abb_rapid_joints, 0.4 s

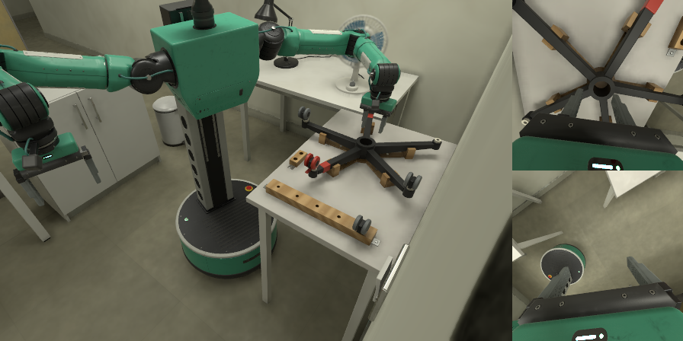R joints 15 108 -6 107 110 -93 14, 422 -556 345, 0 0 -100, 0 -100 0, 110. L joints 58 73 -58 112 -98 95 145, 499 426 160, -1 1 -100, -95 -31 0, 56. Torso joints 623. Base. Camera 1083 -469 820, -64 40 -66, 56 83 -4
T_ROB_R: MoveAbsJ [14.8,108.5,-6.5,107.4,109.8,-92.9,14.5], vmax, fine, tool0;
T_ROB_R: g_MoveTo 110.0;
T_ROB_L: MoveAbsJ [58.3,72.9,-58.0,112.4,-98.1,95.2,144.9], vmax, fine, tool0;
T_ROB_L: g_MoveTo 55.5;
Set_torso [623.1];
Set_base [0.0,0.0,0.0];

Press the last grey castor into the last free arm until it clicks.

T_ROB_R: MoveAbsJ [15.0,108.4,-6.7,107.4,109.8,-92.9,14.5], vmax, fine, tool0;
T_ROB_L: MoveAbsJ [61.9,57.7,-59.9,105.4,-103.6,100.2,150.5], vmax, fine, tool0;
Set_base [0.0,-0.1,0.0];
